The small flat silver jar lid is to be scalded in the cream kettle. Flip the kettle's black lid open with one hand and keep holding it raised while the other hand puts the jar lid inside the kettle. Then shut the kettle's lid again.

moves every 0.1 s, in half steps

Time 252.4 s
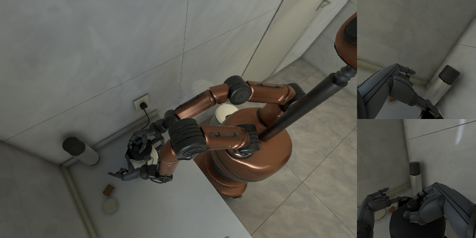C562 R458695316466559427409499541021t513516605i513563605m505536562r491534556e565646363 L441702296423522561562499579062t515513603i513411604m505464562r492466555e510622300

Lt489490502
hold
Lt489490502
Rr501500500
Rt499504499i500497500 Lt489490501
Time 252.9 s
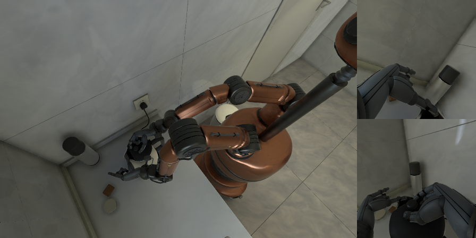C562 R458695316466559427409499541021t513516605i513563605m505536562r492534556e565646363 L441702296424522561562499579061t514511603i513411604m505464562r492466555e510622300

R503504501499502498500t499507500i500493500r500499500 Lt488490501
R506504504499506498500t500510498i501491498m500500499r500500499
R505504502t502520495i503481495m500500497r500500497
Rt503530488i505473488
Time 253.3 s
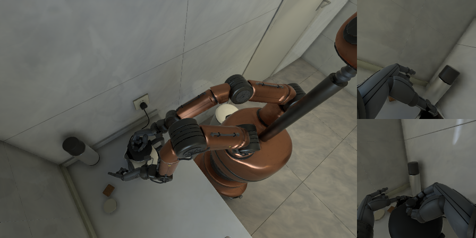C562 R459695316465559427410500544004t513527603i514550603m505536561r492534554e566644362 L441702296424522561562499578060t513510603i513411604m505464562r492466555e510622299

Ri503478491m500500497
Rt502525489i503480491m500500497r500500498
Rr500500498
R500502500498502501500t502525489i503479490m500500497
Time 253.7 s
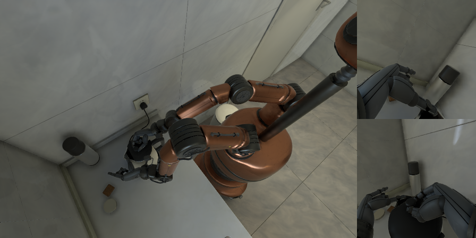C562 R459696316465560428410499543002t514528603i515549603m505536557r491535553e566643362 L441702296424522561562499578060t513510603i513411604m505464562r492466555e510622300

R500500500497502504500r500500498
R500498500496500506500m500500497r500500498
R501494502496500506500t501522491i503481491r500500498
R502490504497502508500t501519492i503483492r500500498
